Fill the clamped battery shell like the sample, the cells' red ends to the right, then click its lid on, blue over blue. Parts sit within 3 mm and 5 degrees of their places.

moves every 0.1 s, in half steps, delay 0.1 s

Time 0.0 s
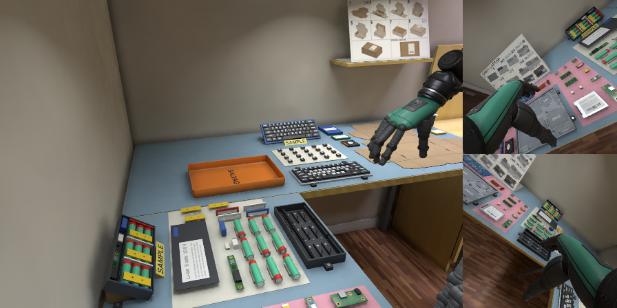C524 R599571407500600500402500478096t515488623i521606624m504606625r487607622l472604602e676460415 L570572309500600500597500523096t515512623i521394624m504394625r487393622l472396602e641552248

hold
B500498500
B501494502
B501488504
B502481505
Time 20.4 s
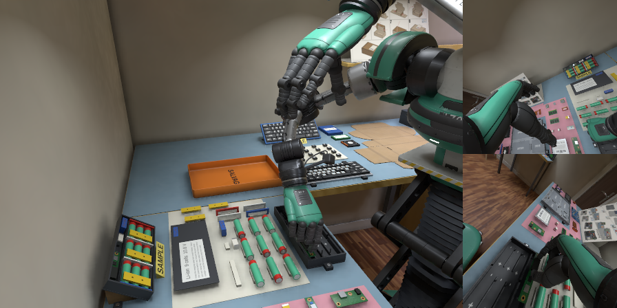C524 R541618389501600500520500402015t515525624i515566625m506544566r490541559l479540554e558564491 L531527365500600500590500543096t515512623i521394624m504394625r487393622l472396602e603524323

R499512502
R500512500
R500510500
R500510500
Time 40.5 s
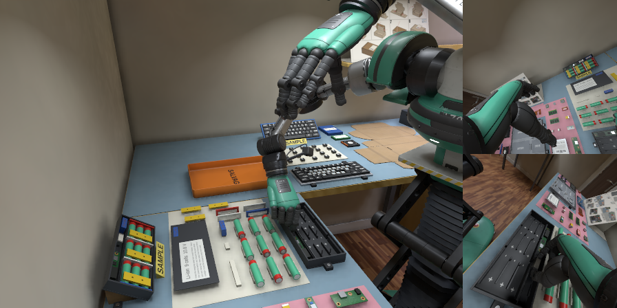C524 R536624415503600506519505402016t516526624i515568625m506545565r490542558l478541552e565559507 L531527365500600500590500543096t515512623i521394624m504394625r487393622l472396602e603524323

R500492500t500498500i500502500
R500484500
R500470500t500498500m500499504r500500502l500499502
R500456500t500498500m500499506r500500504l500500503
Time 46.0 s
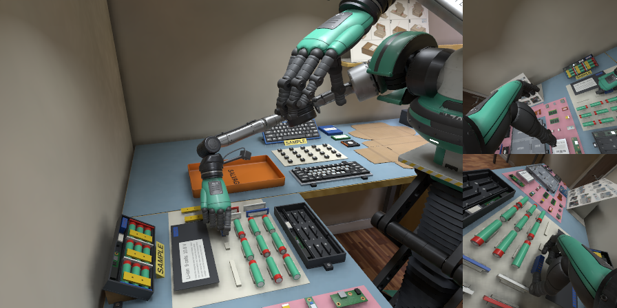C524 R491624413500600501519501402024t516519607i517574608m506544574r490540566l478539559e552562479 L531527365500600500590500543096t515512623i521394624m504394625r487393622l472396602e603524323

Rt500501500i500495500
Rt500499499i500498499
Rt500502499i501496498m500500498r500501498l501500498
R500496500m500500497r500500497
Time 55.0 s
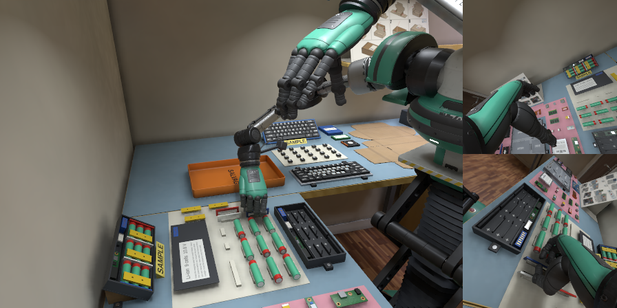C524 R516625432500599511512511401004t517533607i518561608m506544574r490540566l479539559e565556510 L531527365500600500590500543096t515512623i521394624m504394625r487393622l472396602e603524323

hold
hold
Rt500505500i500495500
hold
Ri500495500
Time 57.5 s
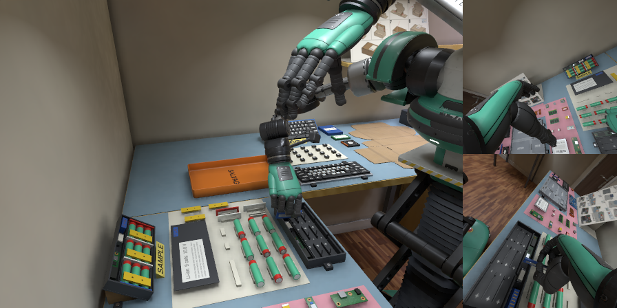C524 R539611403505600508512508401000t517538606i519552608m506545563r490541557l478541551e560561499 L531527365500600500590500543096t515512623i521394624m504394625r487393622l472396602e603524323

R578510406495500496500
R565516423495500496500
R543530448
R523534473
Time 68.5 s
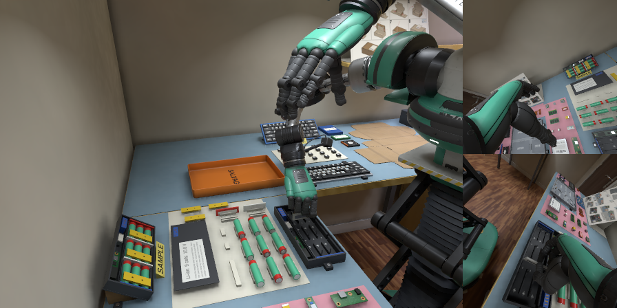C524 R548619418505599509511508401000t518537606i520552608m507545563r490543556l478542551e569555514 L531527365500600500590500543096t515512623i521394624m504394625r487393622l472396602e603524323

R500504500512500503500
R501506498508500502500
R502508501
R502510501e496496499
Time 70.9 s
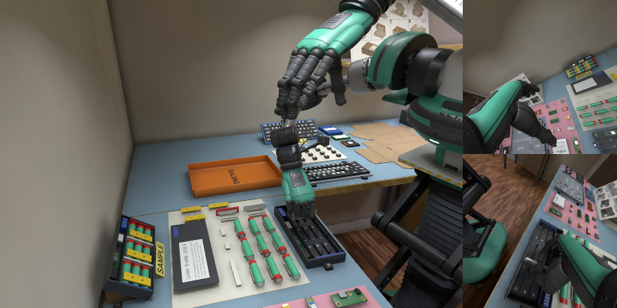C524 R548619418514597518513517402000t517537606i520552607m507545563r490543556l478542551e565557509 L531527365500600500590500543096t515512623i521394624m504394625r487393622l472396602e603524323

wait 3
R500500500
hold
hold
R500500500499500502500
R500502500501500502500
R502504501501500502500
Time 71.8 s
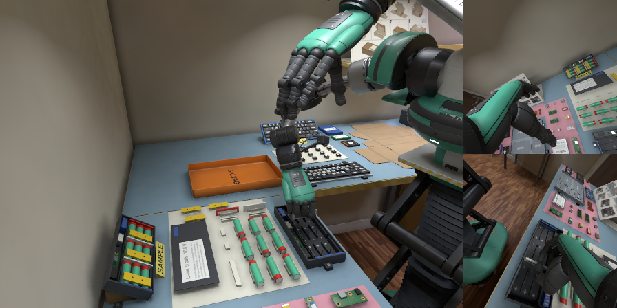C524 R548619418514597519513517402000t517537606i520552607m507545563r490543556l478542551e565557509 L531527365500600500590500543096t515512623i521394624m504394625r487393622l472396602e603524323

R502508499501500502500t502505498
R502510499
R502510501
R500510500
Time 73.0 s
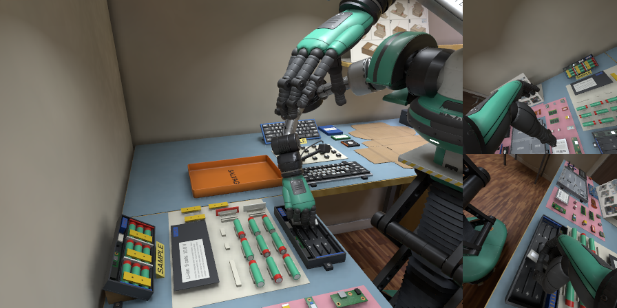C524 R548625418513597520513518402000t519538606i520550606m507545563r490543556l478542551e566559508 L531527365500600500590500543096t515512623i521394624m504394625r487393622l472396602e603524323

Rr500501500l501500500
Rt500505498m500500499l500500499
hold
Rr500500499
hold
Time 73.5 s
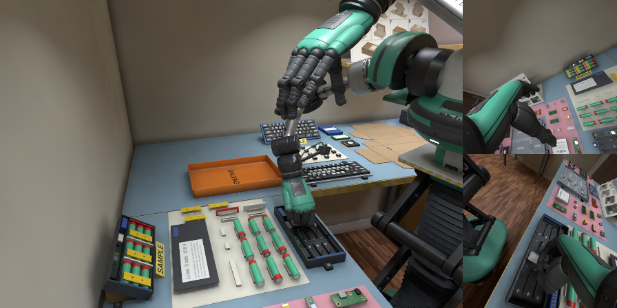C524 R548625418513597520513518403000t517539606i519550607m507545562r490543556l478542551e566559508 L531527365500600500590500543096t515512623i521394624m504394625r487393622l472396602e603524323

R500496500t500502499i500499500m500500501r500499500l501500501
R500494500502500501500m500500503r500499502l501499502
R500488500507498506500m500500504r500499503l501499503
R502482499512498510500r500499503
R503478497519496514500m500500502l500500502
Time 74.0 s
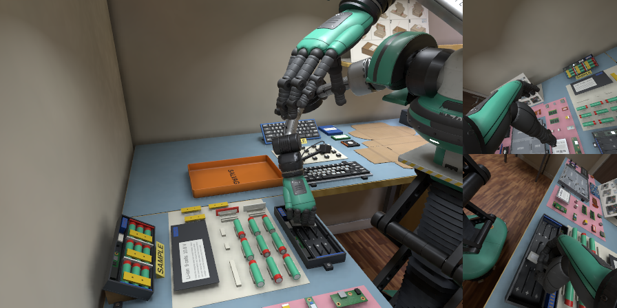C524 R548624418510597523513521403000t517539606i519550607m507544566r490542558l478541553e565559508 L531527365500600500590500543096t515512623i521394624m504394625r487393622l472396602e603524323

R503476497523494515500t500502499m500499502r500499501
R503480497521494515500r500500501
R502484499516498511500
R501492498508500507500
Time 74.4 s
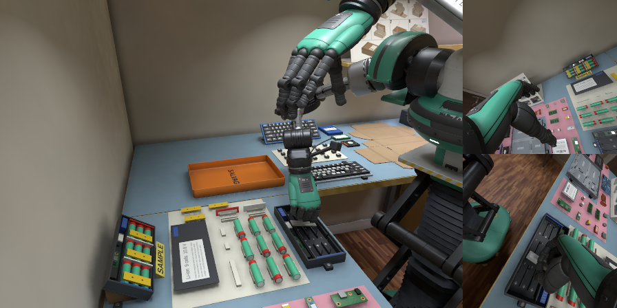C524 R548619418499593537513537408000t517539607i519550607m507543568r490542560l478541554e562559503 L531527365500600500590500543096t515512623i521394624m504394625r487393622l472396602e603524323

R500496500l501499500
hold
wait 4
R500496500
R500490500i500499499
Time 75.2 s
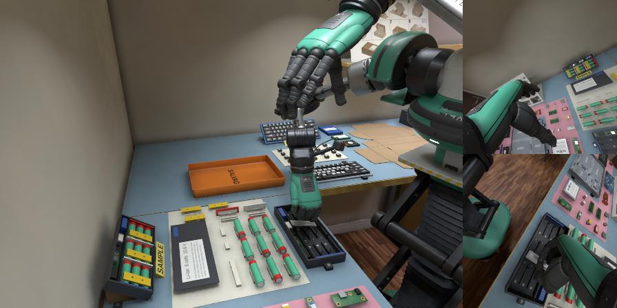C524 R548619418498592538513538408000t517539607i519550607m507543568r490542560l479540554e561559503 L531527365500600500590500543096t515512623i521394624m504394625r487393622l472396602e603524323

R500480500
R500472500
R500476500
R502484501
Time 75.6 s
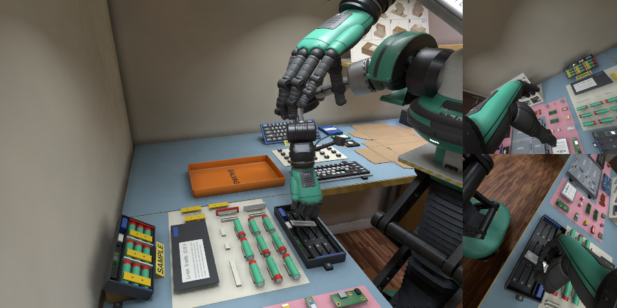C524 R548615418498592538513538408000t517539607i519551607m507543568r490542560l479540554e561558503 L531527365500600500590500543096t515512623i521394624m504394625r487393622l472396602e603524323

hold
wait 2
Rt501501500i500501502
Rt501494507i498512512m500500501
Rt499475517i495533519m500500502r500500502l500500501
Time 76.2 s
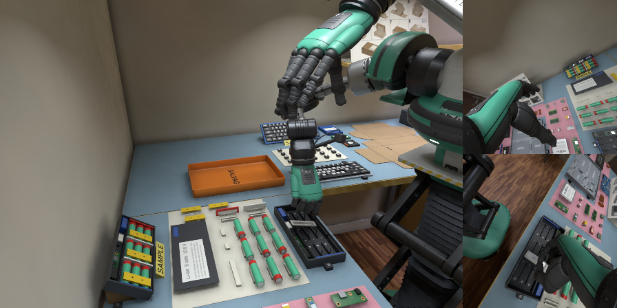C524 R548613418498592538513538408000t517539607i519551608m507543568r490542560l479540554e561558503 L531527365500600500590500543096t515512623i521394624m504394625r487393622l472396602e603524323

Rt497457517i496547514m499500505r500498503l500500502
Rt497461509i498540503m499500505r500498504l500500503
Rt499476500m500500504l500500503
Rt500488497i501508498r500500502
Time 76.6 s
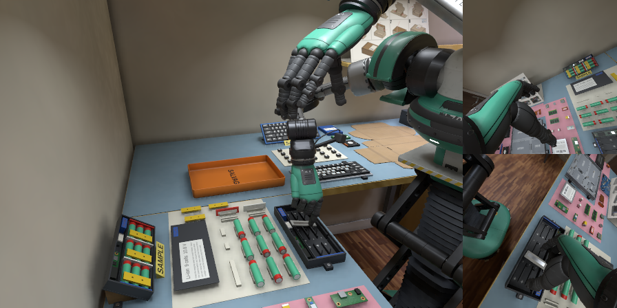C524 R548614418498592538513538408056t515500626i514598626m506543572r490540563l479540556e561558503 L531527365500600500590500543096t515512623i521394624m504394625r487393622l472396602e603524323

Rl500500502
Rr500501501
hold
R500498500498500499500t500510501i500495501l501499501
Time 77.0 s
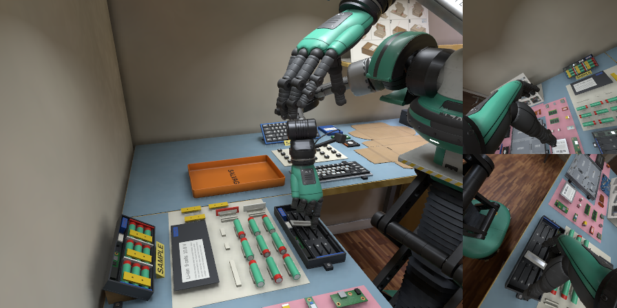C524 R548614418498592538513538408071t515488623i515606624m506543574r490540565l478540559e561558503 L531527365500600500590500543096t515512623i521394624m504394625r487393622l472396602e603524323

R500498500494500500500t500516502i500490502
R498500499484500499500t500516501i500489501
R498504499470502497500t500512500i500487500
R498506501457504496500t500511500i500489500
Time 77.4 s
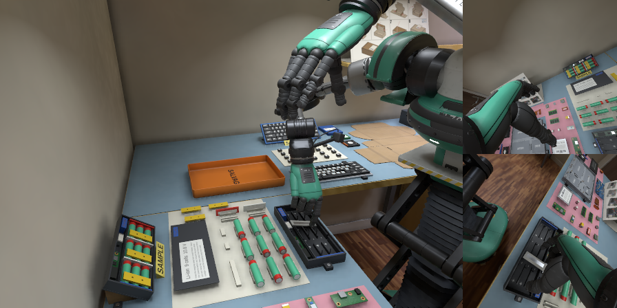C524 R548614417499595531513531406050t516504625i515594626m506543574r490540566l479539560e562557505 L531527365500600500590500543096t515512623i521394624m504394625r487393622l472396602e603524323

R498508501451504496500t499513500i499488500
R496512501457504498500t500513500i500488500
R496518499471502500500t500510500i500488500
R498518499485502500500t500509500i500488500
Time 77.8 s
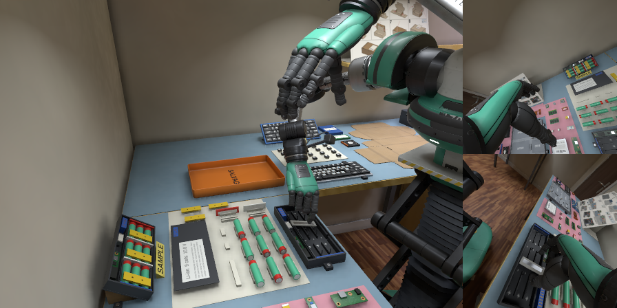C524 R547617416501600500510500401025t515520625i515577625m506543574r490540566l479539560e570552517 L531527365500600500590500543096t515512623i521394624m504394625r487393622l472396602e603524323

R500512500t500500499i500497500l500500499
R500506500t501506499i501492499m500500497r500500498l500500498
R500502500t500502500i500497500m499500500r499500500l500500499
Rt500502500i500496500
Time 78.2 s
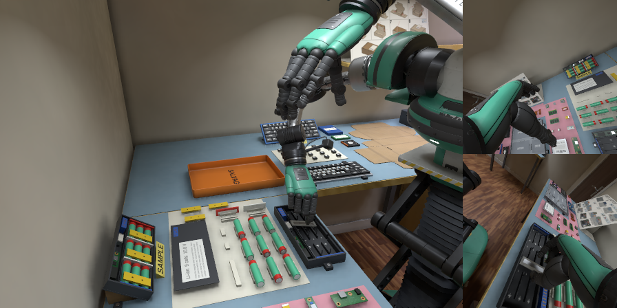C524 R547618416501600497510497401016t515525624i516569625m506543573r490540565l479539559e571552517 L531527365500600500590500543096t515512623i521394624m504394625r487393622l472396602e603524323

Ri499500500m500500502r500500501l500500501
Rt500502500i500497500
Rt499500500i499500500
hold
Rt500499500i500501500
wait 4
R500504500
R502510499498500501500
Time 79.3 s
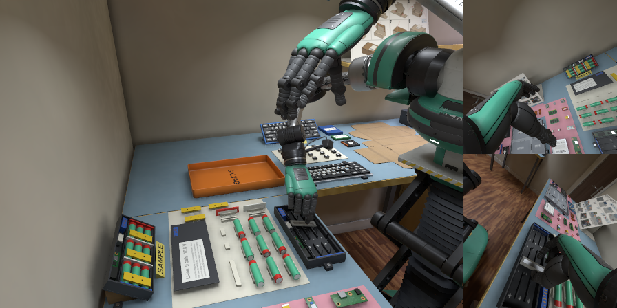C524 R547618416501600498510498401015t515526624i515568625m506543574r490540566l479539560e571552517 L531527365500600500590500543096t515512623i521394624m504394625r487393622l472396602e603524323

R502520499
R502526499
R502522499500502500500
R502514501
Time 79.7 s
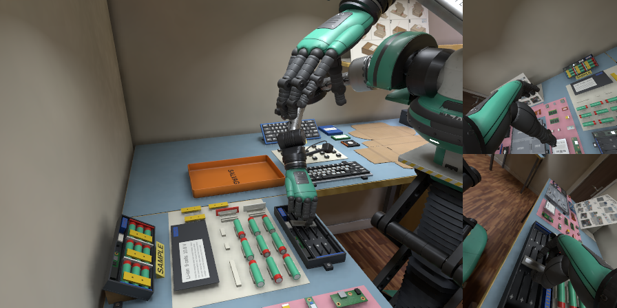C524 R547622416500600496510496401015t515526624i515568625m506543574r490540566l479539560e571553517 L531527365500600500590500543096t515512623i521394624m504394625r487393622l472396602e603524323

R500506500
hold
hold
Ri499501500
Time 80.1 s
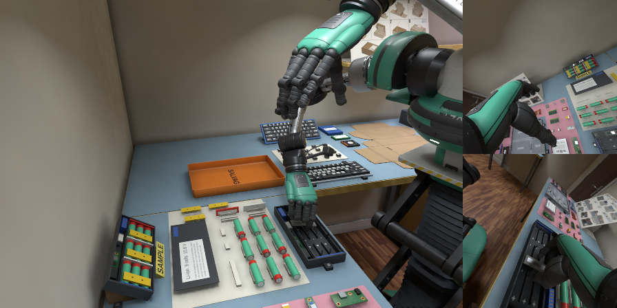C524 R547623416500600496509496400015t515526624i515567625m506543574r490540566l479539560e571554517 L531527365500600500590500543096t515512623i521394624m504394625r487393622l472396602e603524323

hold
R499502502502498501500
R499500502502494501500
R499498502502490501500
R500500500502490501500
R500500500
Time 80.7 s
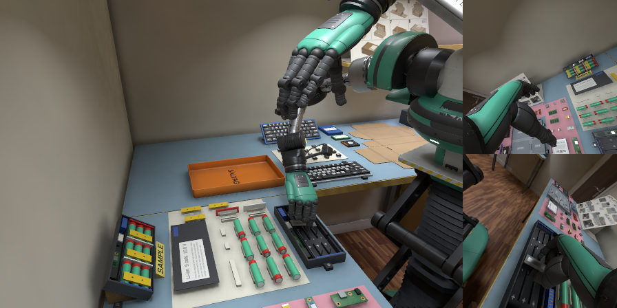C524 R547623416500600497513497401015t515526624i515568625m506543574r490540566l479539560e571554516 L531527365500600500590500543096t515512623i521394624m504394625r487393622l472396602e603524323

R502502501
hold
hold
R500500500
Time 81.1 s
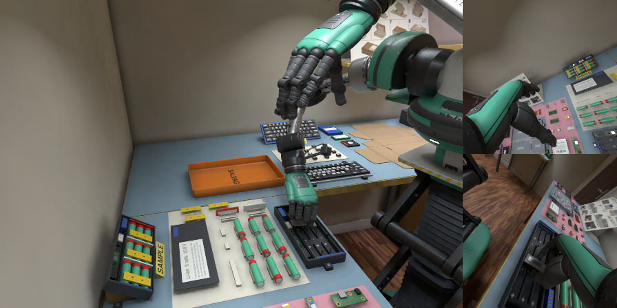C524 R547624416500600497515497401015t515526624i515568625m506543574r490540566l479539560e571555516 L531527365500600500590500543096t515512623i521394624m504394625r487393622l472396602e603524323

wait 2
Rt500504500i501495500
hold
R500500500t500504500i500495500
Rt500504500i500495500
Ri500495500
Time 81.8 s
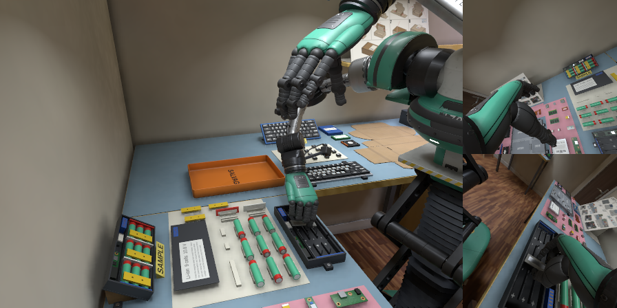C524 R547624416500600497515497401010t515529624i515564625m506543574r490540566l479539560e571555516 L531527365500600500590500543096t515512623i521394624m504394625r487393622l472396602e603524323

Rt500502499i500497499m500500499
Rt500506498i501493497m500500497r500500498l500500498
Rr500500497l501500497
R500494500t500508498i501493498m500500497
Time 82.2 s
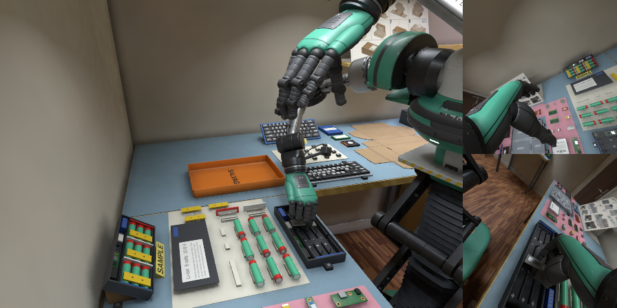C524 R547624416500600497515497401008t515529624i515562625m506543573r490540565l479539559e571555516 L531527365500600500590500543096t515512623i521394624m504394625r487393622l472396602e603524323

R502482501i501494499m500500497r500500497l501501497
R500464500m500500497r500500497
R500444500t501508499m500500497l500500498
R501434502501500498500t501507499i501493498m500500497r500500497l500500498
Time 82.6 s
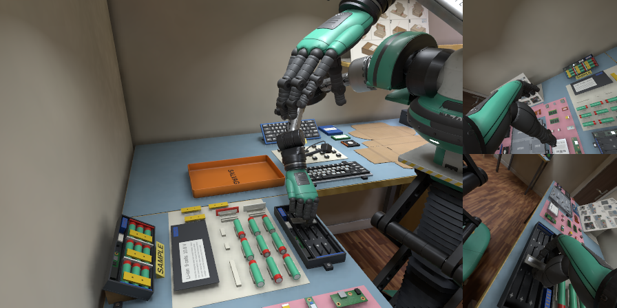C524 R547621416500600497515497401008t515530624i516562625m507544570r490540561l479540555e571553516 L531527365500600500590500543096t515512623i521394624m504394625r487393622l472396602e603524323

R503436505501502496500
R508462515503504488500m500500497r500501498l500501498
R511496526506508481500
R512528529504508478500
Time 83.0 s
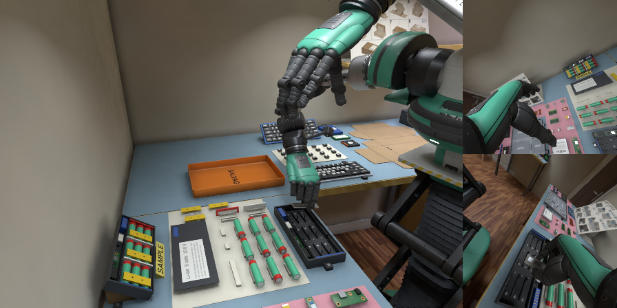C524 R548609418505600499513498401008t515530624i516562625m507544566r491541558l479540553e571548519 L531527365500600500590500543096t515512623i521394624m504394625r487393622l472396602e603524323

R510546524503506484500m500501499r499501499l500501499
R506546514503504490500
R505532506
R502518501e497500497
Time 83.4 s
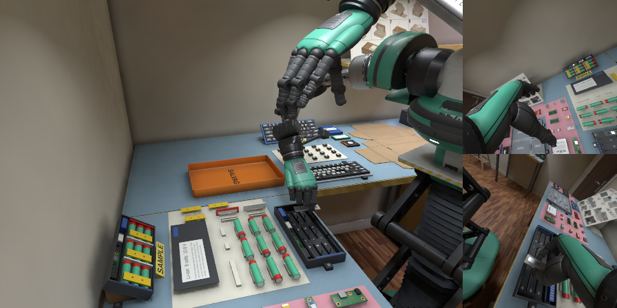C524 R551616422515599500509499400008t515530624i516562625m507544564r490542557l478541552e572549520 L531527365500600500590500543096t515512623i521394624m504394625r487393622l472396602e603524323

R500506500
hold
hold
hold
hold
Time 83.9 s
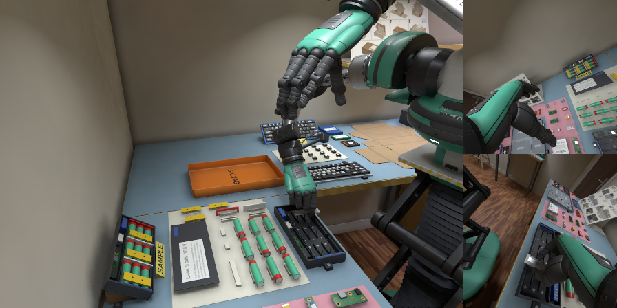C524 R551619423515599501509499400008t515530624i516562625m507545564r490542557l478541552e572549519 L531527365500600500590500543096t515512623i521394624m504394625r487393622l472396602e603524323

Rt502507498r500501500
hold
hold
R500502500
R500504500498500499500
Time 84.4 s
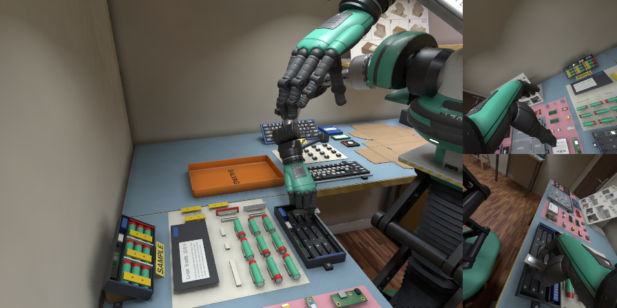C524 R551619423515599501509499400008t516530624i516562625m507545564r490542557l478541552e572549519 L531527365500600500590500543096t515512623i521394624m504394625r487393622l472396602e603524323

R500506500
R502508501498502499500
R502508501
R500508500
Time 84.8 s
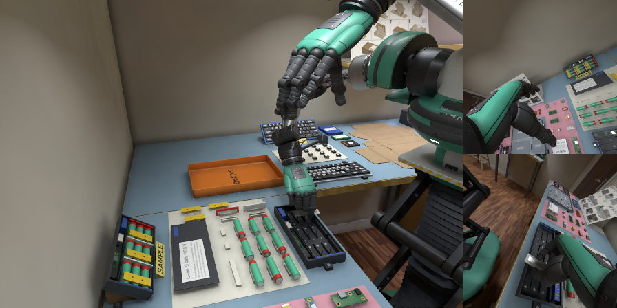C524 R551620423515599500508498400008t516530624i516562625m507545564r490542557l478541552e572549519 L531527365500600500590500543096t515512623i521394624m504394625r487393622l472396602e603524323

R500506500
hold
hold
hold
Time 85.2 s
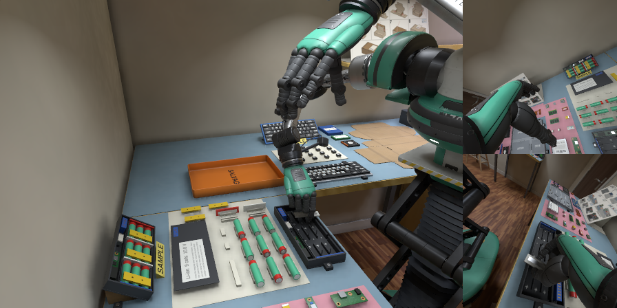C524 R551621423515599499508498400008t516530624i516562625m507545564r490542557l478541552e572549519 L531527365500600500590500543096t515512623i521394624m504394625r487393622l472396602e603524323

R500498500t500504499i500497499
Rt499500500i500499500
R500496500t500499500i500501500
R500494500t500498500i500501500
R500488500t501498500i500502500
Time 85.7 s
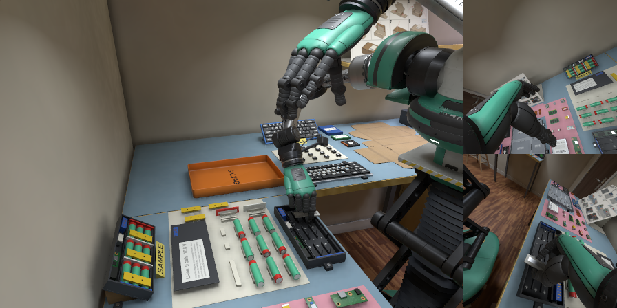C524 R551621423515599499508498400010t515529624i515563626m507545564r490542557l478541552e572549519 L531527365500600500590500543096t515512623i521394624m504394625r487393622l472396602e603524323

R500478500t501497500i500503500
R500460500t500492500i500509500m500500502r500498503l500499502
R500448500499496502500t499487500i500514500m500501504r500498504l500499503
R504456501501482511500t499484500i500517500m500500506r500498504l500499503
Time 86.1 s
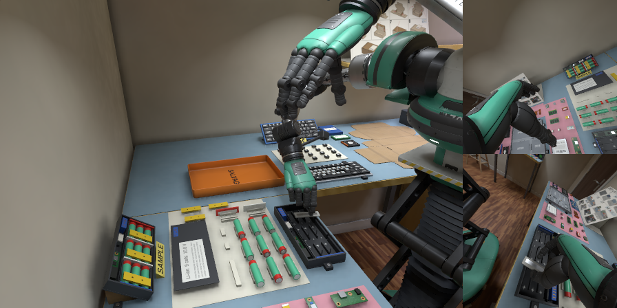C524 R551613423515599499509498400023t516521624i515572626m507545566r490541560l478540554e572546520 L531527365500600500590500543096t515512623i521394624m504394625r487393622l472396602e603524323

R503476503503468520500t500482500i500518500m500500506r500498503l501498503
R505494506502454530500t500485500i500515500m499499505r500499503l501498503
R506502508497444537500t500491500m499499504l501499503
R507504511494438542500m500499502r500500502
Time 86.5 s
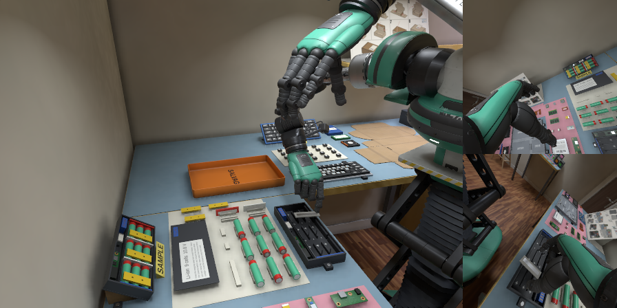C524 R551611423499600502532502405050t515503625i515591626m506544573r490539563l479538557e572546520 L531527365500600500590500543096t515512623i521394624m504394625r487393622l472396602e603524323

R507506512490436541500
R504506514483436537500r500501501l500500501
R502506515476434532500r500501501l500500501
R499508518469434526500r500501501
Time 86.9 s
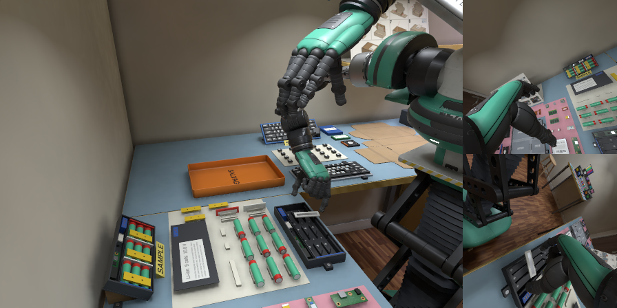C524 R551612426472594482573509432052t515501625i515593626m506544574r490540565l479538559e574543523 L531527365500600500590500543096t515512623i521394624m504394625r487393622l472396602e603524323

R497508518463432518500
R494510519459432511500
R493510517459432504500
R492512514460436501500
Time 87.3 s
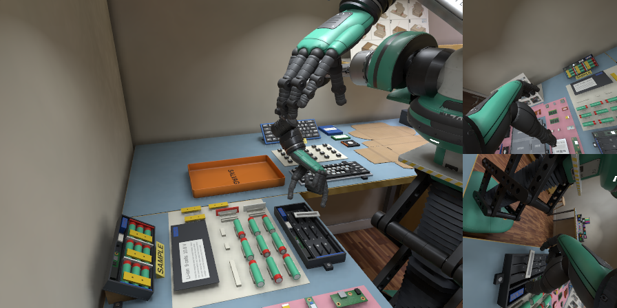C524 R550613428478584451594504465052t515501625i515593626m506543574r490540566l479539559e576541524 L531527365500600500590500543096t515512623i521394624m504394625r487393622l472396602e603524323

R490514512463442497500
R491520508474458496500
R497522503486474498500
R500518500
